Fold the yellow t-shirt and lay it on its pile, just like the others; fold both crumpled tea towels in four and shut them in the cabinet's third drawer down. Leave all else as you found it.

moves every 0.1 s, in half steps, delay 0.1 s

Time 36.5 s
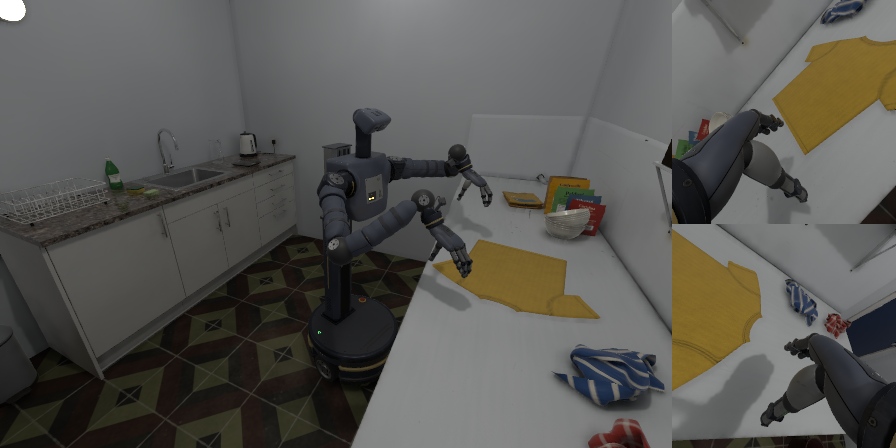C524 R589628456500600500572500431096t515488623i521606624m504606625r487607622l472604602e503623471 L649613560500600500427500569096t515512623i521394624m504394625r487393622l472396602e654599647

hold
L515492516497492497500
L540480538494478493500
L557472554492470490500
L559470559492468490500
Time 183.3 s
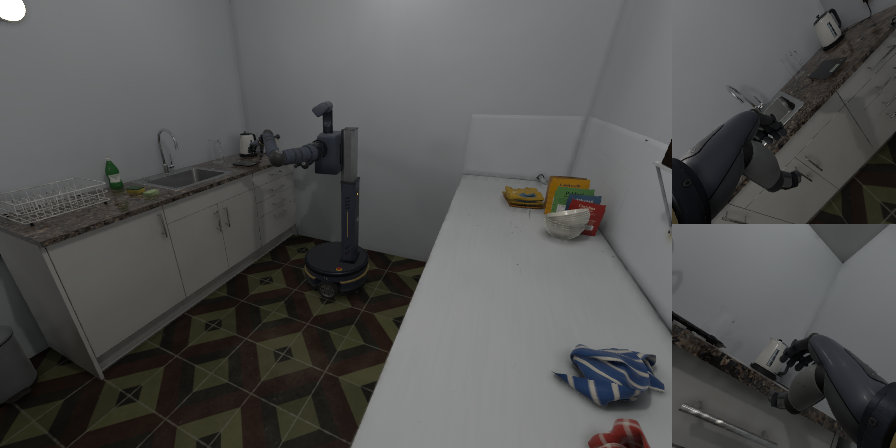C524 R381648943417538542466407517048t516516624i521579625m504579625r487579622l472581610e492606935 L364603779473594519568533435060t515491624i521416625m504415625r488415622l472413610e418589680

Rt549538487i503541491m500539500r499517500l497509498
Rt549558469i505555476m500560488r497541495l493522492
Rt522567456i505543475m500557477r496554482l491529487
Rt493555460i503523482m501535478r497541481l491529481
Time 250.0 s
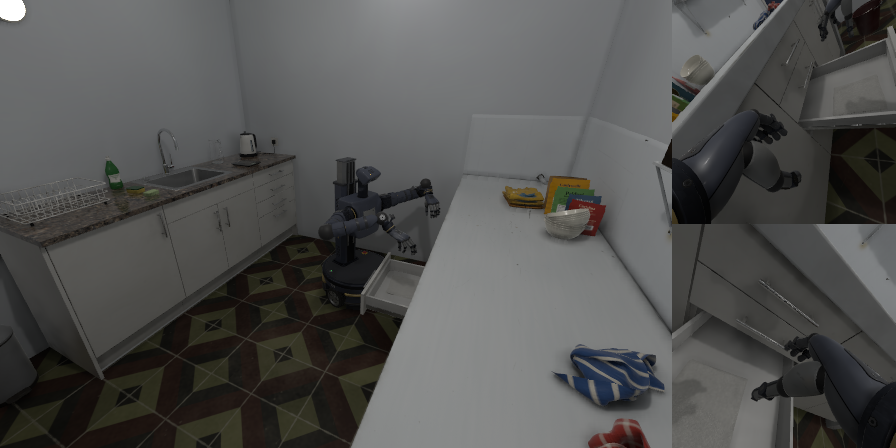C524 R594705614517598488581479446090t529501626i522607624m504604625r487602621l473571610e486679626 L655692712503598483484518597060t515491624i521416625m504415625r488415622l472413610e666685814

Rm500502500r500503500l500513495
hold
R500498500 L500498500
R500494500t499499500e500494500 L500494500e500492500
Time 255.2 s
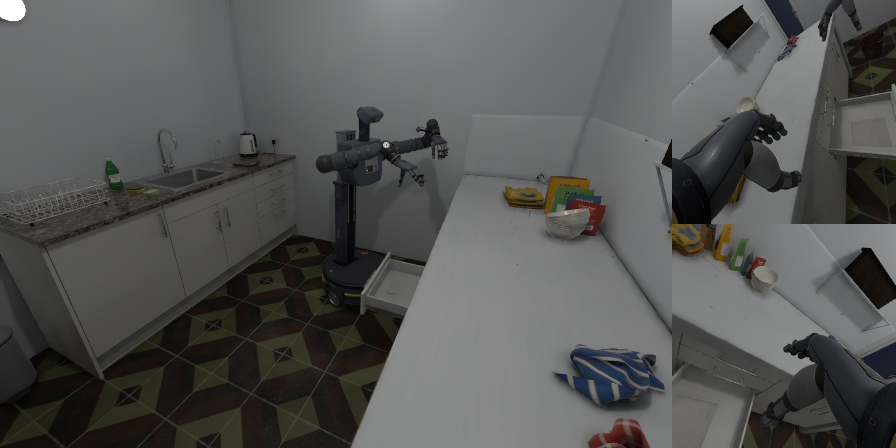C524 R594608614517598488581479446096t515488623i521602625m504606625r487607622l472603603e487584626 L655595712503598483484518597060t515491624i521416625m504415625r488415622l472413610e666589813

R500484500e497478501 L500486500e500478504
L500492500
R500496500 L500496500
hold
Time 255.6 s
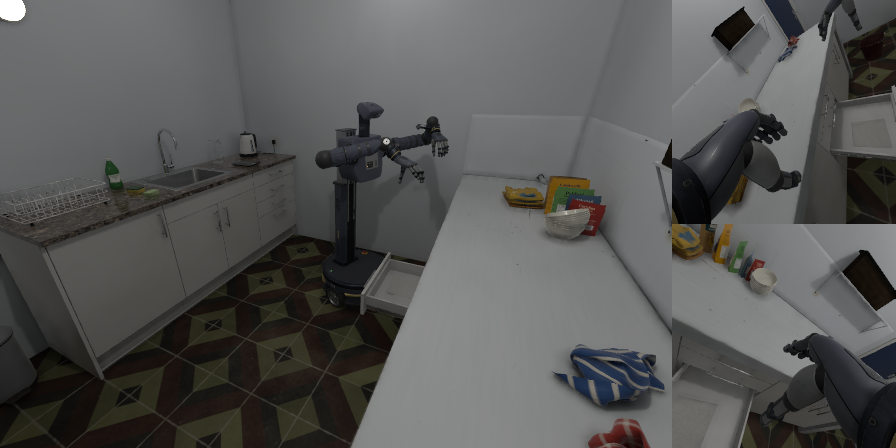C524 R594605614517598488581479446096t515488623i521602625m504606625r487607622l472603603e486579626 L655592712503598483484518597060t515491624i521416625m504415625r488415622l472413610e666585814

hold
hold
B500500499
B500500493
B500500485
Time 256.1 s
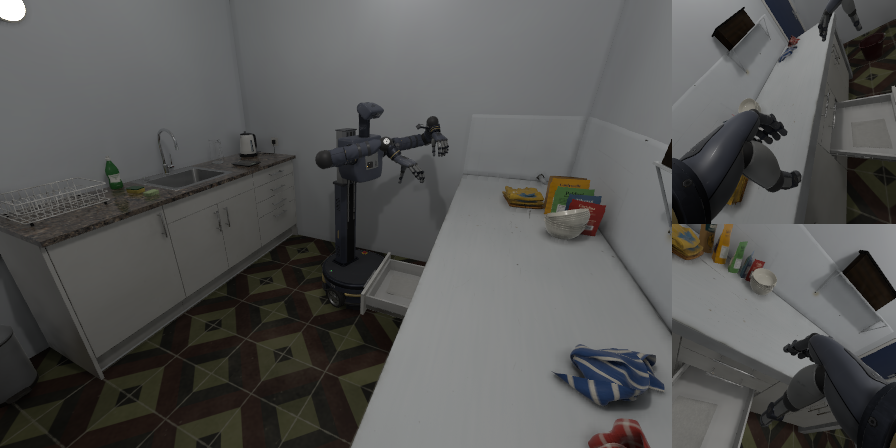C524 R594605614517598488581479446096t515488623i521602625m504606625r487607622l472603603e486579626 L655592712503598483484518597060t515491624i521416625m504415625r488415622l472413610e666585813

B500500476
R496500498 B500500469
B500500461
L498498499 B500500454
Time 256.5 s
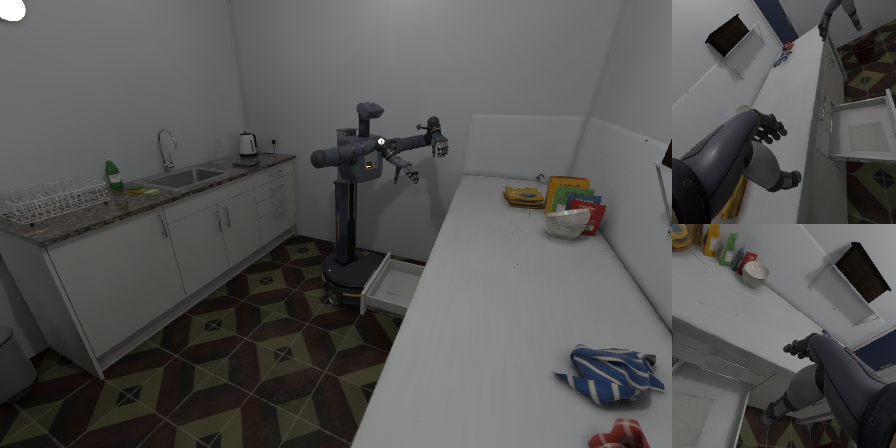C524 R582605610516598487577479440096t515488623i521602625m504606625r487607622l472603603e474579631 L651592703501598482492518598060t515491624i521416625m504415625r488415622l472413610e671585801

R498500499 B500500448
L499498497 B500500442
B500500436
R497498501 L498500499 B500500430
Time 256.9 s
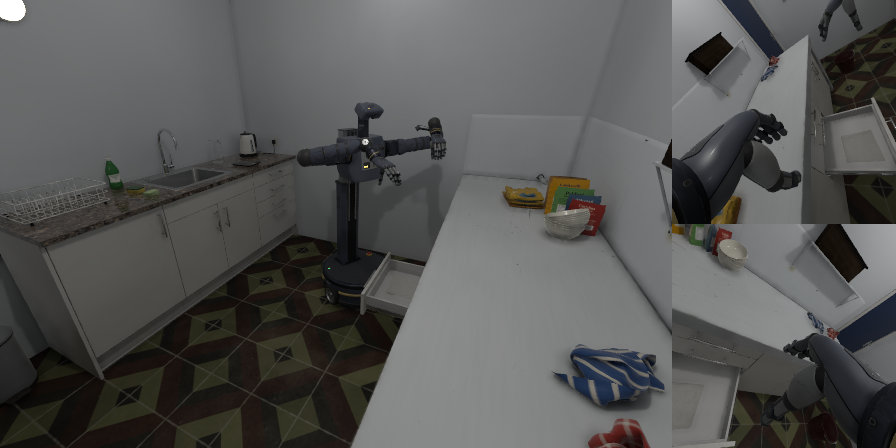C524 R562605605514598485568479429096t515488623i521602625m504606625r487607622l472603603e459579640 L643592687499598482505518598060t515491624i521416625m504415625r488415622l472413610e676584784

B500500426
B500500423
B500500421
B500500418
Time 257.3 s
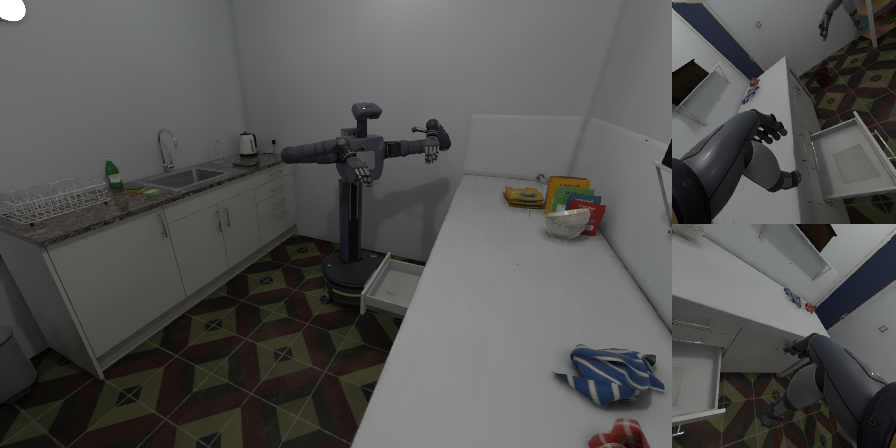C524 R524605604510598482548479415096t515488623i521602625m504606625r487607622l472603603e430579666 L622592663495598483530518594060t515491624i521416625m504415625r488415622l472413610e678584745

B500500416
L497498501500502500500 B500500416
B500500417
R499500502 L500500500 B500500418
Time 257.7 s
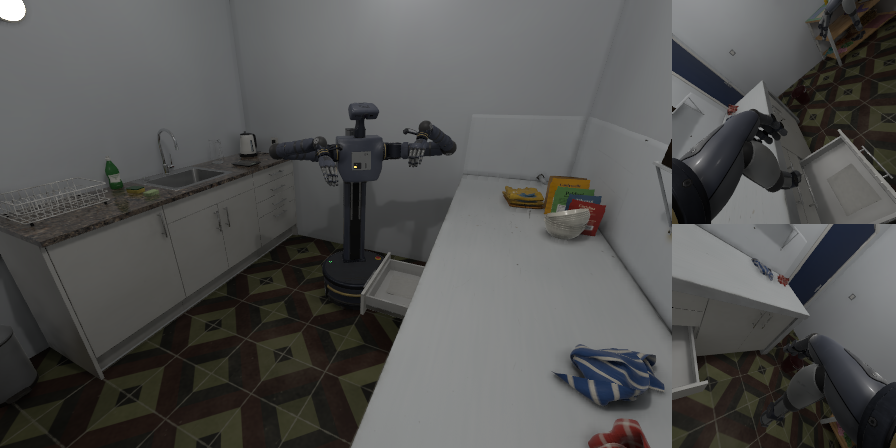C524 R491605611506598480528479406096t515488623i521602625m504606625r487607622l472603603e415579688 L600592647491598485550518585060t515491624i521416625m504415625r488415622l472413610e674584718

B500500420
B500500423
B500500426
B500500430
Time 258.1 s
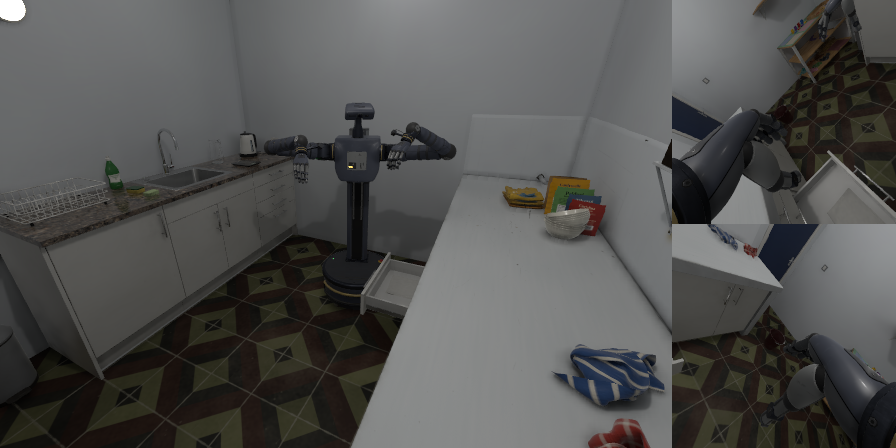C524 R454605629500598479502479402096t515488623i521602625m504606625r487607622l472603603e401580727 L569592634487598488571517568060t515491624i521416625m504415625r488415622l472413610e657584680

B500500436
B500500442
R503498499 B500500448
B500500454
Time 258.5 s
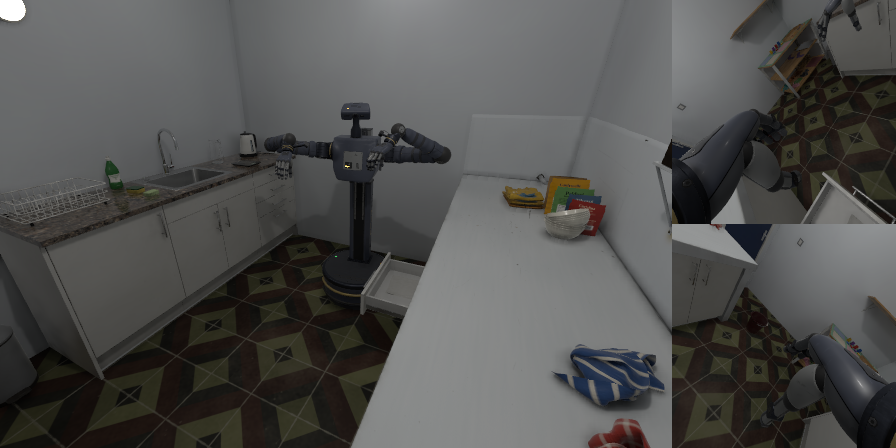C524 R431605647496598479484479404096t515488623i521602625m504606625r487607622l472603603e398580752 L545592631485598491582517554060t515491624i521416625m504415625r488415622l472413610e641584660

L502500501 B500500462
R501500498 L504500502500498500500 B500500469
B500500477
L503498499 B500500485
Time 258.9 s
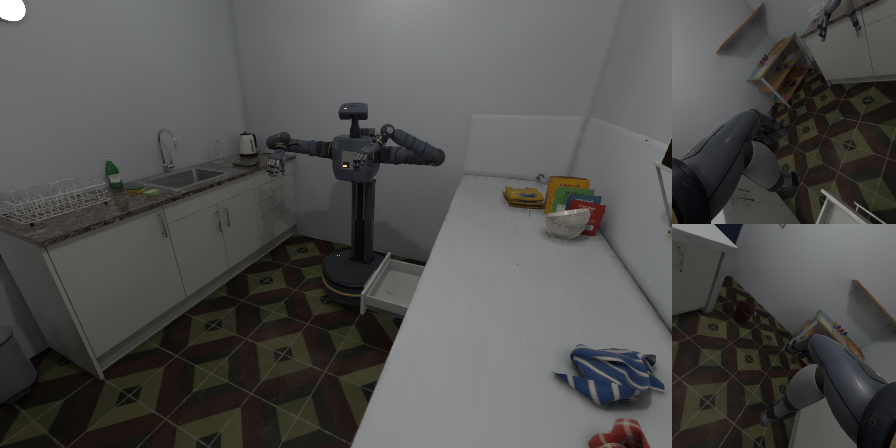C524 R420605659494598480474479406096t515488623i521602625m504606625r487607622l472603603e398579765 L532592631485598492588517545060t515491624i521416625m504415625r488415622l472413610e632584650

R503500499 B500500493
L503500499 B502500499
B508500501
B515500501
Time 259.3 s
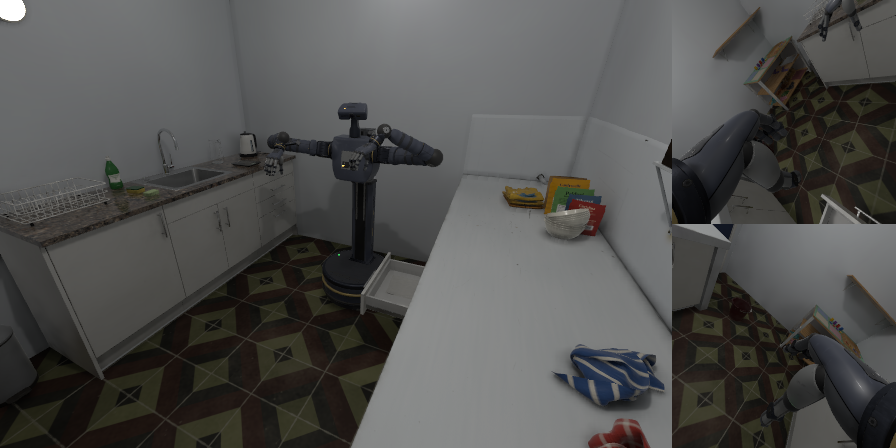C524 R419604661494598480472479406096t515488623i521602625m504606625r487607622l472603603e398579766 L530592631484598492588518543060t515491624i521416625m504415625r488415622l472413610e630584648

R498502495501500498500 B522500500
B528500500
B534500500
R498500499 B540500500
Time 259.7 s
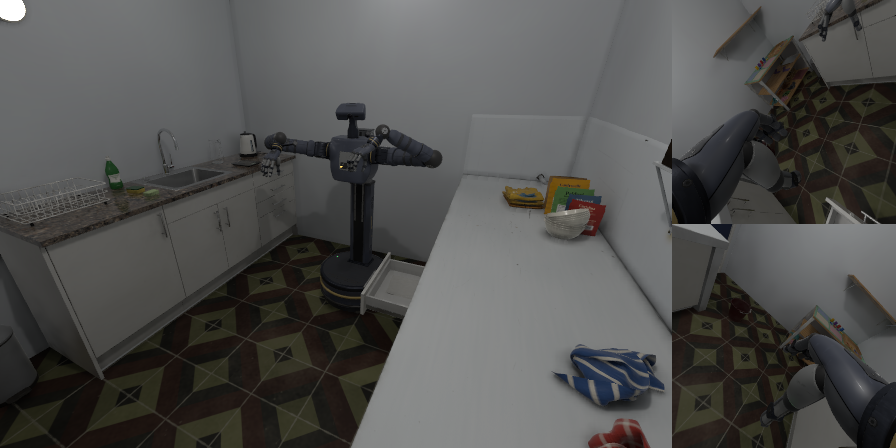C524 R414604651494598480472479406096t515488623i521602625m504606625r487607622l472603603e392579755 L525592621484598492588518544060t515491624i521416625m504415625r488415622l472413610e624585638

B546500501
B551500501
B556500500
B560500500
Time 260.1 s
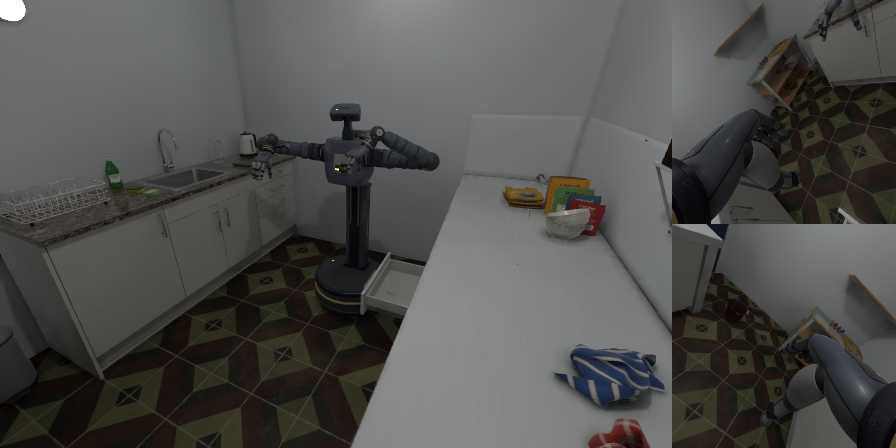C524 R405604636494598480472479406096t515488623i521602625m504606625r487607622l472603603e384579742 L516592606484598492588518544060t515491624i521416625m504415625r488415622l472413610e617584625

B564500500
B566500500
B569500500
B571500500
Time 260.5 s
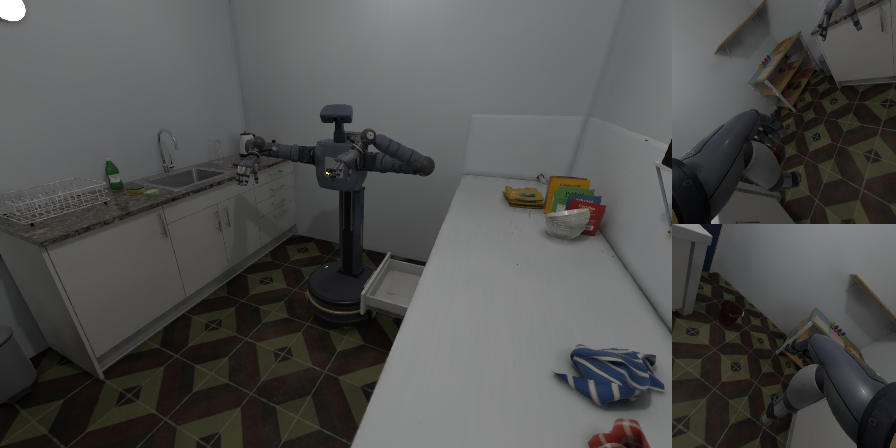C524 R390604609494598480472479406096t515488623i521602625m504606625r487607622l472603603e368579711 L501592579484598492588517544060t515491624i521416625m504415625r488415622l472413610e600584595

B573500500
B573500500
B573500501
B572500501
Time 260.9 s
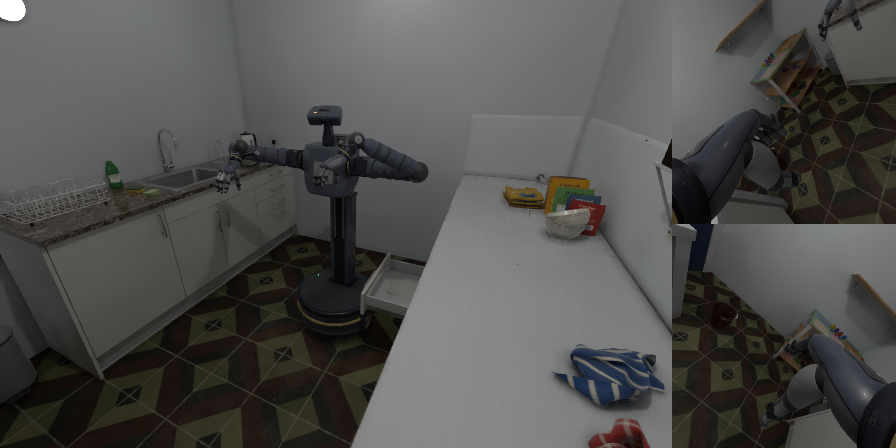C524 R375605581494598480472479406096t515488623i521602625m504606625r487607622l472603603e352579684 L486592551484598492588517544060t515491624i521416625m504415625r488415622l472413610e585584567

B571500500
B570500500
B567500500
B564500500
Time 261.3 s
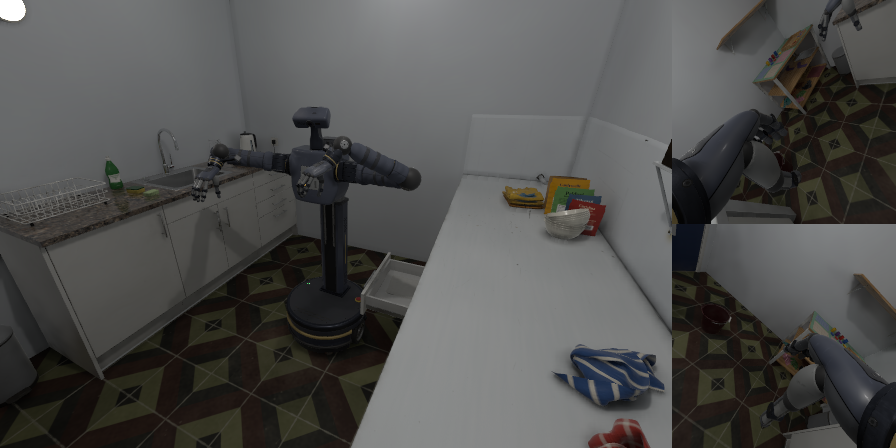C524 R360604554494598480472479406096t515488623i521602625m504606625r487607622l472603603e337579657 L471592524484598492588517544060t515491624i521416625m504415625r488415622l472413610e570584541

B560500500
B556500500
B551500500
B546500500
